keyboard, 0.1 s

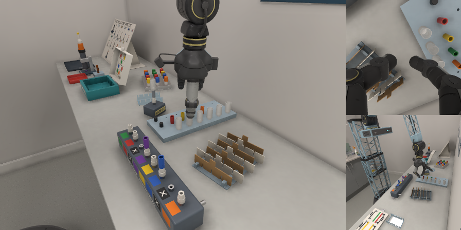R 46 303 571, -3 100 3, 5 -3 100, 20, tips 0 -23 176, 30 125 157, 0 20 178, -30 123 159. Base. Camera 434, -1 50 87, 100 2 0

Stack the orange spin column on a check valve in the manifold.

> d7 f3 w19 e4
